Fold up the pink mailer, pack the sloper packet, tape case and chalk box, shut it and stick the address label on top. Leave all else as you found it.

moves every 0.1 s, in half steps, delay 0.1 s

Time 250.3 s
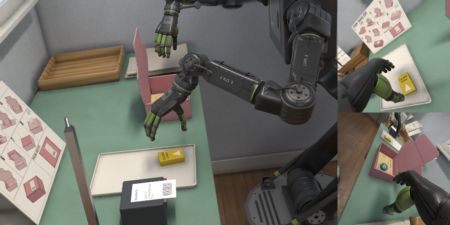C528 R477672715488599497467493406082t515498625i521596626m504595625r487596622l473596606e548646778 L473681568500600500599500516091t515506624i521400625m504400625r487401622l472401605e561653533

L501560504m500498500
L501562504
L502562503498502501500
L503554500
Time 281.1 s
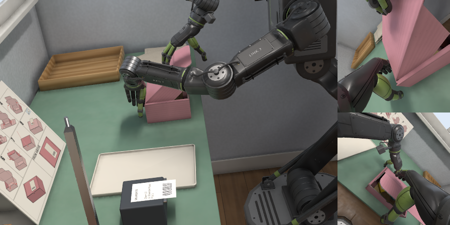C528 R489663648501600501402501483096t515479618i521614619m504615620r487616617l472612597e509618729 L447693639490599500499500400068t515494624i521411625m504411625r488411621l473409609e516652581

R461554502499500508500
R482538503498502514500
R488532504496502518500t498500500 Li502501500
R485536504495500524500
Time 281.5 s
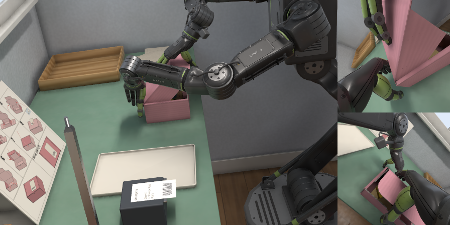C528 R482673648493600499402493483096t517479618i521617618m504616620r487616617l472612597e508624729 L447693639489599500500500400068t515494624i519411625m504411625r488411621l473409609e516652581

R481534504497500525500t497501500i501496502
R478526504495500524500 Li503500500
R477506503493500528500t497501501i500496503m501498501
R475486504493500530500i500497502e502504503
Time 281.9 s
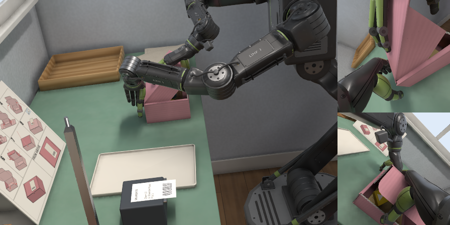C528 R477678648474596496405474483096t516479618i522614619m504615620r487616617l472612597e509629730 L447693639490599500500500400068t515494624i521412625m504411625r488411621l473409609e516652581

R472486503494500532500i499500500m501500500e501502502 Li502500501
R471492502494500532500i500501499m500501500
R471498502494500532500
R470492503493500533500
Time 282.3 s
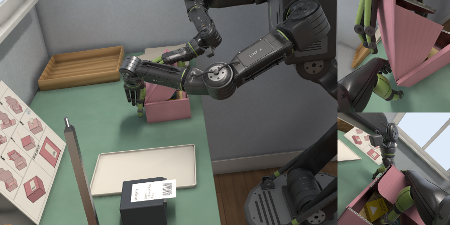C528 R470676648452587492414451485096t514478618i521614620m505615620r487616617l472612597e509631731 L447693639490599500500500400068t515494624i521411626m504411625r488411621l473409609e516652581

R471494505494500532500
R474496505495500529500
R481500504494500519500t500502500e501508502
R494504505496500505500 Li502502500
